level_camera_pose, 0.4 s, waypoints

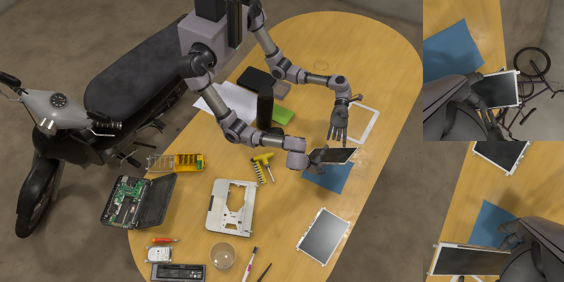R 400 1487 989, 71 16 68, 0 97 -23, 96, tips 15 -12 123, 28 125 114, 5 105 127, -16 107 121, -40 102 103. L 488 1454 1118, -34 -42 -84, -4 -89 46, 96, tips 15 12 123, 30 -145 96, 5 -99 125, -15 -98 122, -44 -122 86. Base. Camera 1695, -5 80 59, 100 6 0
R600872497571516568500597477096t500500500i500500500m500500500r500500500l500500500 L622864530466458416496411546096t500500500i500500500m500500500r500500500l500500500 B500500500

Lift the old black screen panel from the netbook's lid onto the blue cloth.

R601879498571513569502598479096m500493502 L621870529465454418500413549096i499509510m500501500
